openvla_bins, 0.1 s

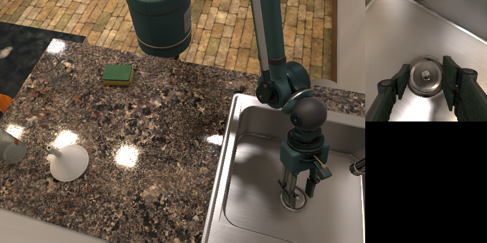R 367 227 812, 18 81 56, -96 27 -9, 59. Camera 1638, -5 -46 -89

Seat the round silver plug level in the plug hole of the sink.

126 120 122 128 128 128 92
